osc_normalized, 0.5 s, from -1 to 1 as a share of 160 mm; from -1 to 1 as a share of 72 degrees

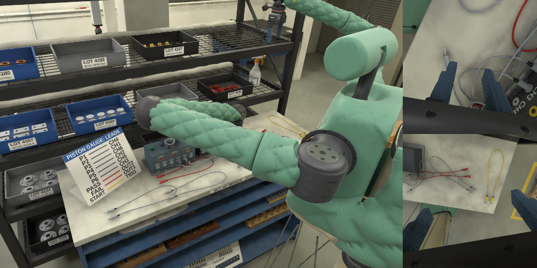R 599 -589 551, 0 0 -100, 0 -100 0, 110. L 542 -151 88, -2 9 -100, 100 -6 -2, 36. Camera -20 901 957, 49 -68 -55, -80 -60 3

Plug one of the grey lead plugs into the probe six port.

[0.002, -0.001, -0.002, 0.000, 0.000, 0.000, -1.00, -0.196, -0.171, -0.194, -0.003, -0.012, 0.230, 0.34]
